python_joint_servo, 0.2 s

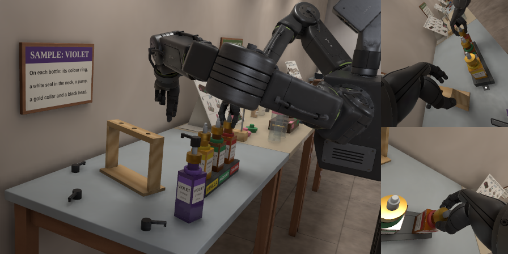R joints 139 19 -129 130 85 -71 129, 427 -91 969, 0 -1 -100, 88 -47 0, 28, tips 11 19 104, 21 59 105, 6 61 105, -9 36 47, -18 35 43. L joints 123 62 -112 106 122 -59 -27, 484 206 1032, 0 0 -100, -43 90 0, 46, tips 13 -10 105, 20 -69 106, 5 -69 106, -8 -34 56, -18 -33 50. Torso joints 646. Base. Camera 14 1080 1249, 41 -88 -24, -89 -44 9
right.servo_j([2.421, 0.331, -2.249, 2.262, 1.480, -1.238, 2.259])
right.gripper.move(0.028)
right.move_thumb(0.011, 0.019, 0.104)
right.move_index(0.021, 0.059, 0.105)
right.move_middle(0.006, 0.061, 0.105)
right.move_ring(-0.009, 0.036, 0.047)
right.move_little(-0.018, 0.035, 0.043)
left.servo_j([2.139, 1.088, -1.950, 1.859, 2.123, -1.036, -0.467])
left.gripper.move(0.046)
left.move_thumb(0.013, -0.010, 0.105)
left.move_index(0.020, -0.069, 0.106)
left.move_middle(0.005, -0.069, 0.106)
left.move_ring(-0.008, -0.034, 0.056)
left.move_little(-0.018, -0.033, 0.050)
torso.move(0.646)
base.move(0.000, 0.000, 0.000)

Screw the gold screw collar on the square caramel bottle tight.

right.servo_j([2.438, 0.213, -2.272, 2.171, 1.668, -1.298, 2.451])
right.gripper.move(0.013)
right.move_thumb(0.017, 0.051, 0.092)
right.move_index(0.018, 0.043, 0.100)
right.move_middle(0.005, 0.044, 0.099)
left.servo_j([2.139, 1.088, -1.950, 1.859, 2.123, -1.034, -0.465])
left.move_thumb(0.013, -0.009, 0.105)
